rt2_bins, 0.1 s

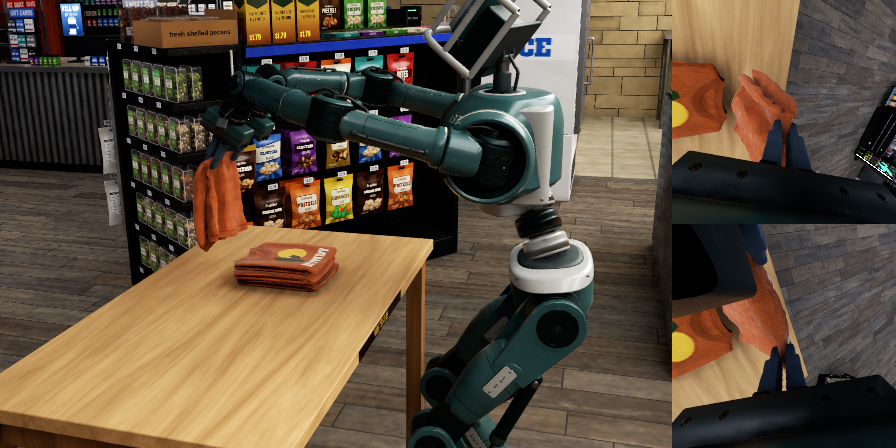R 671 -75 287, 51 -2 -86, 85 -18 50, 6. L 684 36 291, 50 -9 -86, 85 -16 51, 7. Base. Camera 0 1754 688, 21 -93 -29, -98 -21 -2

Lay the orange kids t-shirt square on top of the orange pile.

0 132 127 125 127 127 131 241 131 127 124 128 125 129 240 128 128 128
